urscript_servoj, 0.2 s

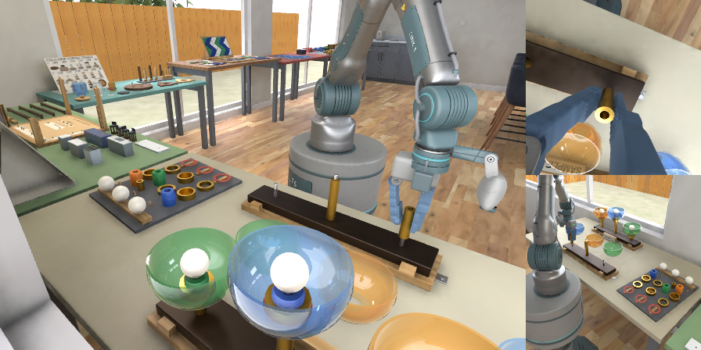R joints -70 27 111 0 42 43, 200 475 105, 0 0 -100, -46 89 0, 20. Torso joints 119. Base. Camera 737 805 484, -43 -79 -44, -88 47 1
servoj([-1.2292, 0.4781, 1.9327, -0.0011, 0.7276, 0.7555])
rq_move(197)
set_torso([0.119])
set_base([0.000, 0.000, 0.0000])

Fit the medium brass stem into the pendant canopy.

servoj([-1.2297, 0.5075, 1.9488, 0.0002, 0.6776, 0.7557])
rq_move(222)
set_base([0.000, 0.000, -0.0001])
